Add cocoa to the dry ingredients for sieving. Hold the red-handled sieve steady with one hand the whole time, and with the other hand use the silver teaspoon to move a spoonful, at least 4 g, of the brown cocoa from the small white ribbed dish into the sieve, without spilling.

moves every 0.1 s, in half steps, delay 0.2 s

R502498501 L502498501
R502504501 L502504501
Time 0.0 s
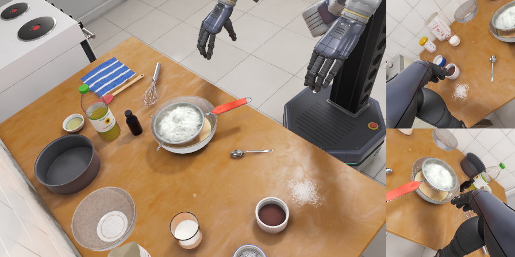C550 R494675479500600500421500438096t515488623i521606624m504606625r487607622l472604602e510667561 L559655413500600500579500562096t515512623i521394624m504394625r488393622l472396602e573660475

R502516501e501518498 L502516501e500518500
R502532501e501534498 L502532501e500534500
R502544501e502544501 L502546501e502546501
R502546501e502544501 L503546499e502546501
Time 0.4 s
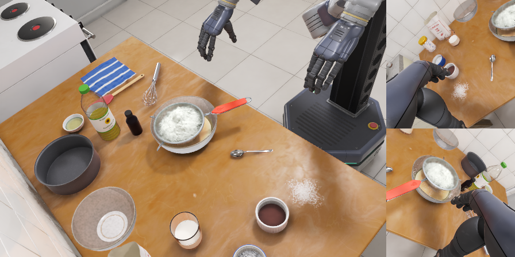C550 R494678479500600500421500438096t515488623i521606624m504606625r487607622l472604602e510669561 L559658413500600500579500562096t515512623i521394624m504394625r488393622l472396602e573661476

R502542501e500542500 L504542500e500544500
R502540501e500542500 L503542502e500542500
R502538501e499540497 L502538501e500540500
R503538499e499540497 L502538501e501540498
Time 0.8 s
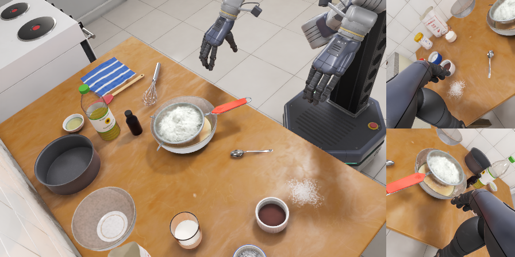C550 R494689479500600500421500438096t515488623i521606624m504606625r487607622l472604602e511678561 L559668412500600500579500562096t515512623i521394624m504394625r488393622l472396602e573671476

R503532499e498534496 L502532501e499536497
R502518501e498524496 L502518501e498522496
hold
hold
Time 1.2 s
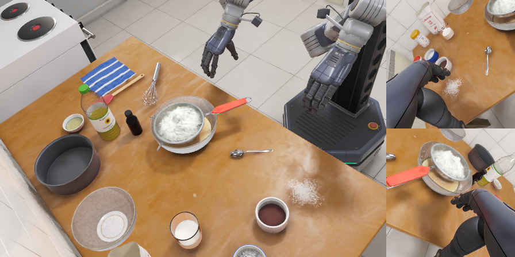C550 R494697478500600500421500438096t515488623i521606624m504606625r487607622l472604602e511687561 L559676413500600500579500562096t515512623i521394624m504394625r488393622l472396602e573680476

hold
hold
hold
hold
Li501500500r500508501l500501501
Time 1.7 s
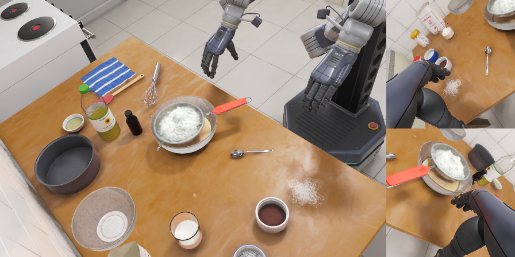C550 R494697479500600500421500438096t515488623i521606624m504606625r487607622l472604602e510688560 L559676413500600500579500562096t515512623i521394624m504394625r488393622l472396602e573681475

Li502500500m501500500r500538496l502520507
Li502500500m502500500r502562471l505552498
Lr502551450l507561471
Lr503524453l505539452
Ll502512465
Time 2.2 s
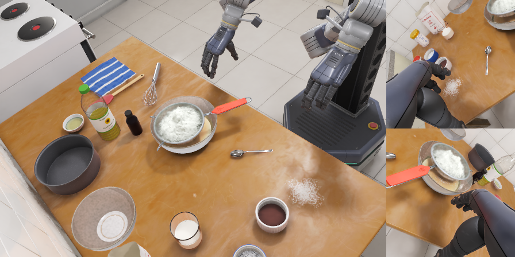C550 R494697479500600500421500438096t515488623i521606624m504606625r487607622l472604602e510688561 L559676413500600500579500562096t515512623i523395624m505394625r487436614l474423609e573681475

Lr500500492l500499484
Lr500500498
L498504499500498500500t500492501i500511501m500508500r500500499l500499497
L488512500501492503500t500488501i500515501m500512500e494498525
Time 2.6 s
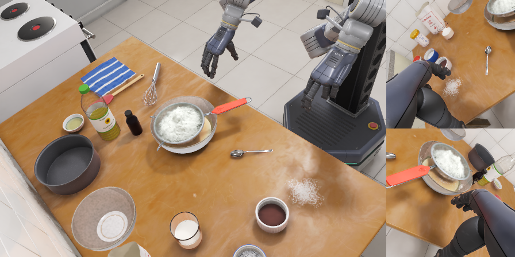C550 R494697479500600500421500438096t515488623i521606624m504606625r487607622l472604602e510688561 L559676413500600500579500562096t515512623i523394624m506394625r490460567l479462563e573681475

L471526498501484503500t500487501i501513500m500512500e493504541
L450538497501474503500t500488500i501511500m500512500e500522545
L435550495501468503500t500487500i500512500m500512500
L427556492502464504500t500488500i500512500m500512500
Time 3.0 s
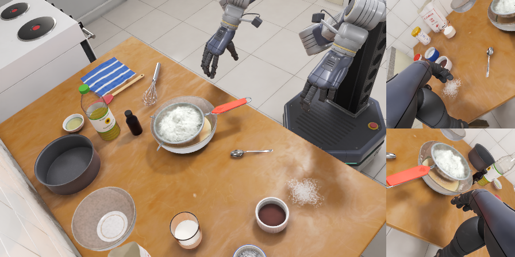C550 R494697479500600500421500438096t515488623i521606624m504606625r487607622l472604602e510688560 L556679412499600501575500567079t515501624i523409625m506405625r490460567l478461560e572681480

L423556492501464506500t500488500i500512500m500512500
L423556492501462506500t500490500i500512500m500512500e511530512
L424556493501462506500t500491500i500512500m500512500
L427556492501462506500t500491500i500506500m500512500
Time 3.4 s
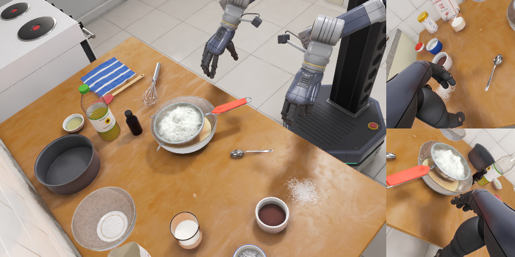C550 R494697479500600500421500438096t515488623i521606624m504606625r487607622l472604602e510688560 L539691410496600502555501584048t515486624i524424625m506421625r490460567l478461560e574688487

L430558494501464506500t500490500i500505500m500505500
L436560493500464507500t500496500m500504500
L443560493500462507500t500496500
L451560495501462506500t500494499i499504499m500504499r500500499
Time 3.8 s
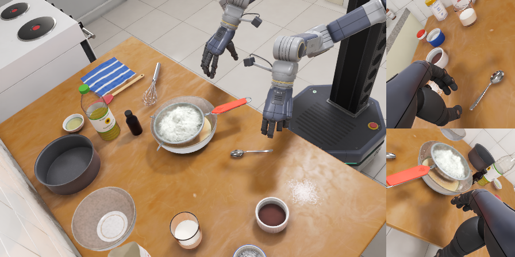C550 R494697479500600500421500438096t515488623i521606624m504606625r487607622l472604602e510688560 L522704409493600502529500596024t515474625i524435626m506435625r490460567l478461560e575691488

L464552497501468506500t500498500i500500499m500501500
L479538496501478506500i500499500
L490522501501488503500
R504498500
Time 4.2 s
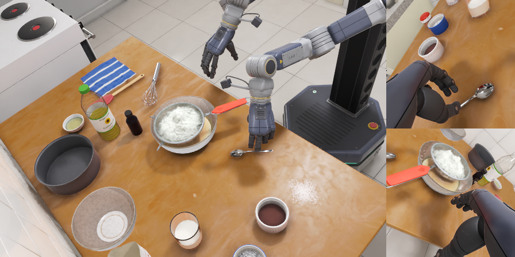C550 R494697479500600500421500438096t515488623i521606624m504606625r487607622l472604602e510688560 L511717408489599500503500600015t515468624i523439625m506437625r490460566l478461560e575690484

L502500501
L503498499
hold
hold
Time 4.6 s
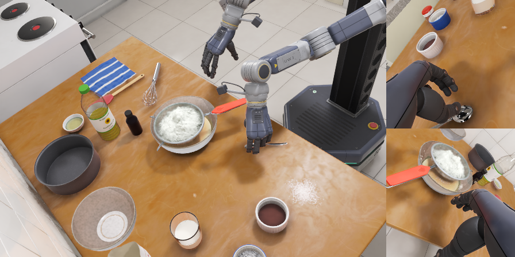C550 R494697479500600500421500438096t515488623i521606624m504606625r487607622l472604602e510688560 L509720408488599499497500600018t515469625i524437625m506437625r490460566l478461560e575689483

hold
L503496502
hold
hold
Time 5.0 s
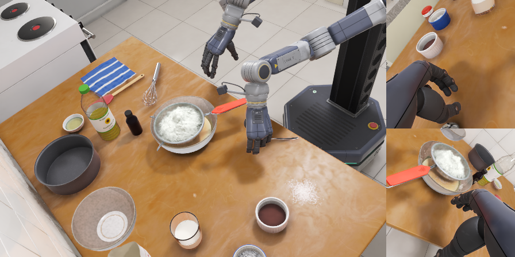C550 R494697479500600500421500438096t515488623i521606624m504606625r487607622l472604602e510688560 L509720407488599500497500600018t515469625i524437625m506437625r490460566l478461560e575689482

hold
L516500505
L530500512
L549502524
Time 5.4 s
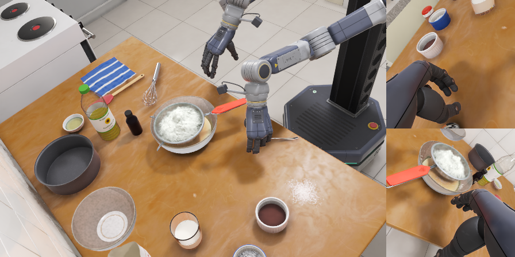C550 R494697479500600500421500438096t515488623i521606624m504606625r487607622l472604602e510688560 L510720408488599500497500600018t515469625i524437625m506437625r490460566l478461560e575689483

L564502533500502500500e520542551
L574502537500504500500
L571502533
L555504525
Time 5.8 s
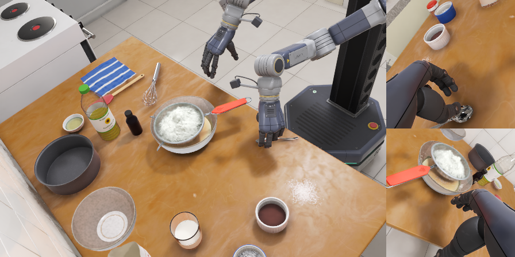C550 R494697479500600500421500438096t515488623i521606624m504606625r487607622l472604602e510688560 L521720413487599500498500600018t515469625i524437625m506437625r490460566l478461560e578697491

L534502517
L516500508
hold
L503498499500502500500
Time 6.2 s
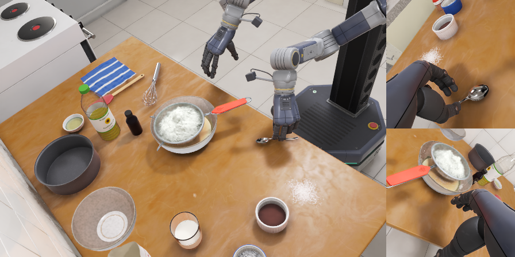C550 R494697479500600500421500438096t515488623i521606624m504606625r487607622l472604602e510688560 L531721418488599499499500600018t515469625i524437625m506437625r490460566l478461560e584705498

L503498499
hold
hold
L502506501497498501500
L502514501493496500500
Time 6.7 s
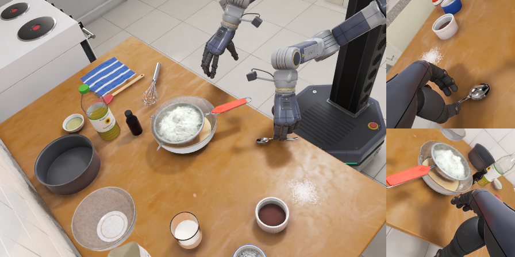C550 R494697479500600500421500438096t515488623i521606624m504606625r487607622l472604602e510688560 L531721418488599500500500600018t515469625i524437625m506437625r490460566l478461560e584705498

L503522499491496499500
L503526499493496500500
L500524500
L502518501
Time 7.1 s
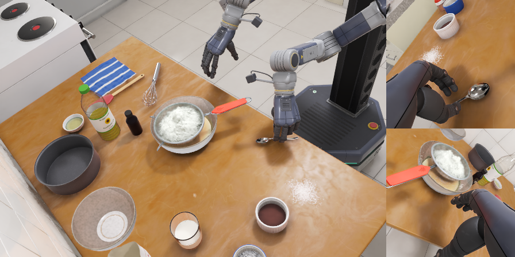C550 R494697479500600500421500438096t515488623i521606624m504606625r487607622l472604602e510688560 L532724418488599495498505600018t515469625i524437625m506437625r490460566l478461560e587708499

L503508499
hold
L503500499498500499500
hold
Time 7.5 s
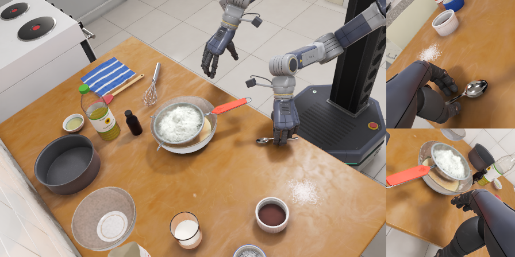C550 R494697479500600500421500438096t515488623i521606624m504606625r487607622l472604602e510688560 L531728418488599494497506600018t515469625i524437625m506437625r490460566l478461560e588710499

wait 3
L502500501
L502502501
hold
L503502499
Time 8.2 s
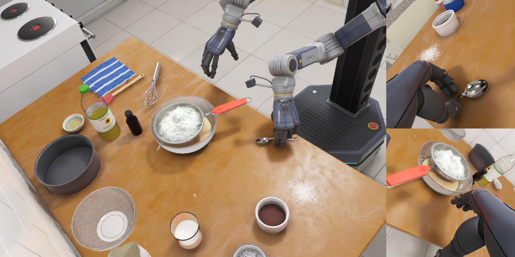C550 R494697479500600500421500438096t515488623i521606624m504606625r487607622l472604602e510688560 L531728418488599493497507600018t515469625i524437625m506437625r490460566l478461560e589710499

hold
L503504499
hold
L503500499
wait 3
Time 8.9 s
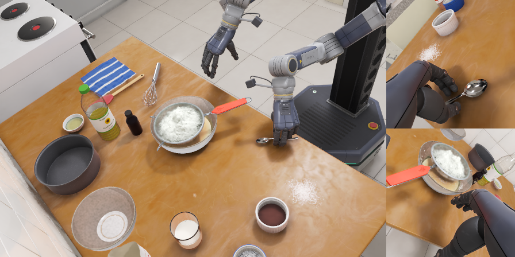C550 R494697479500600500421500438096t515488623i521606624m504606625r487607622l472604602e510688560 L531729418488599493497507600018t515469624i524437625m506437625r490460566l478461560e589710499

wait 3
L502498501
Lt500496500i500504500m500504500
Lt500495500i500505500m500505500
Lt500495500i500505500m500505500
Lt500495500i500505500m500505500
Lt500495500i500505500m500505500
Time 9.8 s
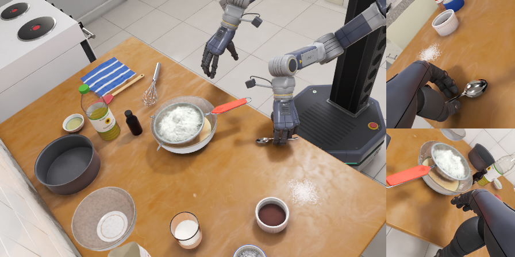C550 R494697479500600500421500438096t515488623i521606624m504606625r487607622l472604602e510688560 L531729418488599493497507600010t515466625i524441625m506441626r490460566l478461560e589710499

Lt500495500i500505500m500506500
Lt500499499m500501499
Lt500494498i499502499m500502498r500499499l501500499
Lr500499498l501500497
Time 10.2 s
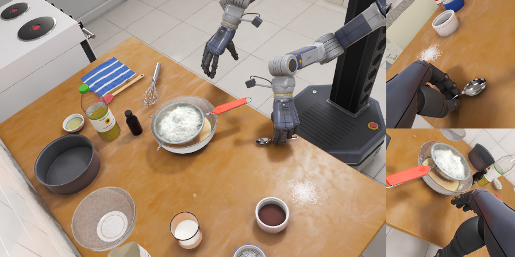C550 R494697479500600500421500438096t515488623i521606624m504606625r487607622l472604602e510688560 L531728418488599493497507600003t515463625i524445626m506445627r490460566l478461560e589710499

L503494499t500492498i499502499m500503499r500500497
L503488499t500493498r500500497l500500497
L503480499
L502474501
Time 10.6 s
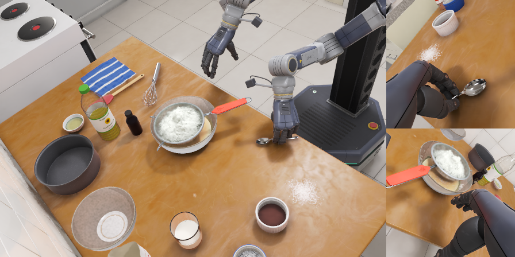C550 R494697479500600500421500438096t515488623i521606624m504606625r487607622l472604602e510688560 L531728418488599493497507600003t515462625i524445626m506445626r490460563l479461557e589710499

L502470501t501494498m500504498r500499498l500499499
L502472501
L502478501
L502484501
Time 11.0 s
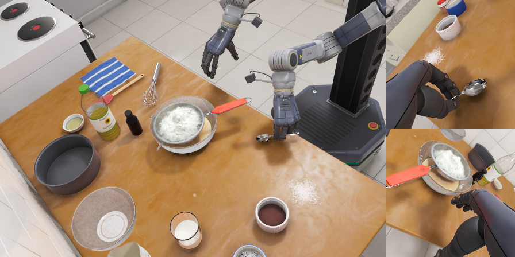C550 R494697479500600500421500438096t515488623i521606624m504606625r487607622l472604602e510688560 L531722418488599493497507600002t515462625i524445626m506445626r490459561l479460555e587708499

hold
hold
hold
hold
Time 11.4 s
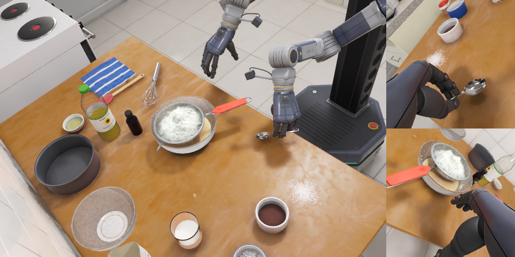C550 R494697479500600500421500438096t515488623i521606624m504606625r487607622l472604602e510688560 L531720418488599493497507600002t516462625i524445626m506445625r490459560l478460555e586707499

hold
L503500499
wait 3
R503498499502496504500t500508501i500492501m500492500r500492500l500494503 L500496493497504498500
R506498499502492508500t500512501i500488501m500488500r500488500l500491505 L499490483493508493500
R507500497503488514500t500512501i500487500m500488500r500488500 L496484469490516486500
R506500499506484520500t500512500i500489500m500488500r500488500l501494503 L493478455486522482500
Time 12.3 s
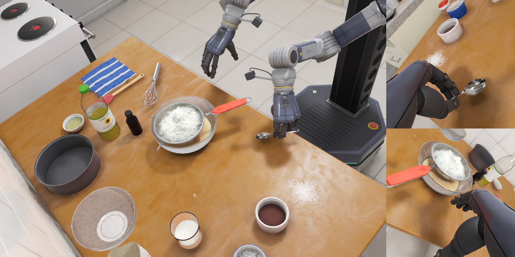C550 R494697479499600501422500437096t515490624i521603625m504604625r487604622l472603603e510688560 L531720417489599492498508600002t516462625i524445626m506445625r490459560l478460555e586707498

R508500498507480523500t500512500i500488500m500488500r500488500l501491503 L492476445482522479500
R508500498507478523500t500512500i500488500m500488500r500488500l501489502 L492474441481524478500
R508500498507478523500t500503500i500498500m500499500r500494500l500492501 L492474438482524477500
R508500498507478526500t501517498i500492499m500496499r500495500l499493499 L490472437482524479500
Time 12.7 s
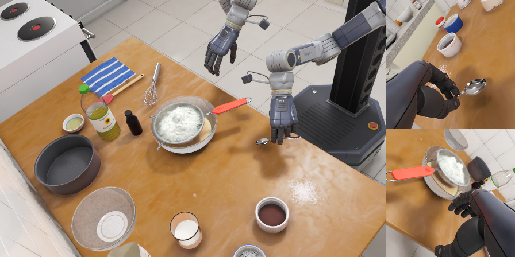C550 R495697478485599504431492428065t515507624i521586625m504587625r488587622l473591608e510688562 L530716407500598482514517598002t516462625i524445626m506445625r490459560l478460555e584705492

R510502495507478526500t500503500i500497500m500495500r500497500l499498499 L491472435482524479500
R513502491507480523500t500501500m500495500l500498500 L492474434481524478500
R516502489507480523500t500505500i500496500 L491476431481526478500
R520502487507478523500t500499500i500501500m500499500e496490502 L491478431482526479500e495478459
